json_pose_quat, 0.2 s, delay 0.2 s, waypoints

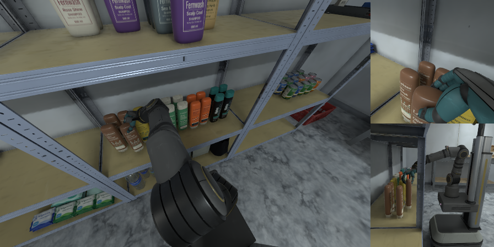R 436 242 210, -6 60 -80, 98 17 5, 28, tips 11 18 104, 16 59 105, 3 60 105. Base. Camera 12 130 639, 61 -25 -75, -37 -93 0
{"arm": {"position": [0.436, 0.242, 0.210], "rotation": [0.228, -0.604, -0.730, -0.224], "gripper": 0.028, "thumb": [0.011, 0.018, 0.104], "index": [0.016, 0.059, 0.105], "middle": [0.003, 0.060, 0.105]}, "base": [0.000, 0.000, 0.000]}

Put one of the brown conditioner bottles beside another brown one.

{"arm": {"position": [0.486, 0.260, 0.195], "rotation": [0.201, -0.680, -0.661, -0.246], "gripper": 0.014, "thumb": [0.015, 0.049, 0.092], "index": [0.017, 0.038, 0.098], "middle": [0.004, 0.048, 0.101]}}
